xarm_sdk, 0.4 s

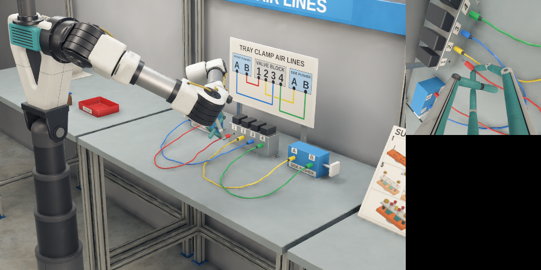R 617 -234 71, 42 -7 -91, -90 13 -42, 35, tips 0 53 154, 9 5 198, -8 3 198. Base. Camera -1097 -1633 980, 70 61 -38, 66 -75 0
arm.set_servo_cartesian([616.7, -234.0, 70.8, -155.1, -0.3, -98.4])
arm.set_gripper_position(169)
arm.move_thumb(0.0, 53.0, 154.1)
arm.move_index(8.9, 4.9, 197.9)
arm.move_middle(-7.6, 3.2, 198.2)
base.move(0.0, 0.0, 0.0)

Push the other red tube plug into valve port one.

arm.set_servo_cartesian([657.4, -205.2, 49.5, -154.8, 0.3, -93.0])
arm.set_gripper_position(96)
arm.move_thumb(0.0, 53.1, 154.0)
arm.move_index(-0.6, 3.8, 194.9)
arm.move_middle(2.6, 2.3, 194.6)
base.move(0.1, -0.1, 0.0)
